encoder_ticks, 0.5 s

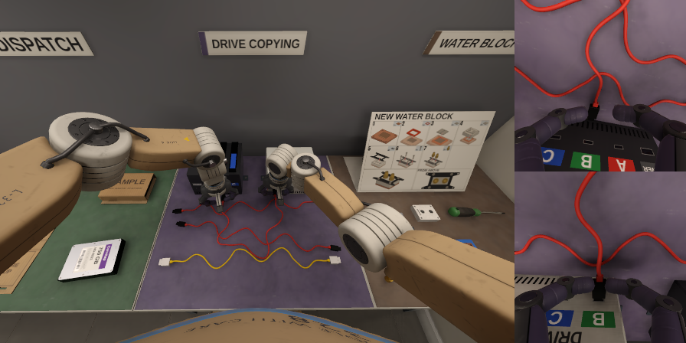R joints 42 -12 -27 45 -21 -77 -41, 499 -63 38, 19 1 -98, -2 100 1, 10, tips 0 -14 130, 0 13 130. L joints 81 -2 -122 57 -56 0 81, 466 130 41, 15 5 -99, -30 96 0, 26, tips 0 21 130, 0 -21 131. Torso joints 643. Base. Head 0 50. Camera 92 0 658, 64 0 -77, 0 -100 0
2529,1908,1741,2557,1811,1177,1577,10,0,-14,130,0,13,130,2967,2028,657,2694,1406,2046,2970,26,0,21,130,0,-21,131,643,0,0,2048,2048,2617

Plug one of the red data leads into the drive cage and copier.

2534,1907,1743,2549,1812,1181,1575,0,0,9,114,0,-21,94,2954,2019,577,2598,1507,2147,2712,26,0,22,130,0,-21,131,643,0,0,2048,2047,2617
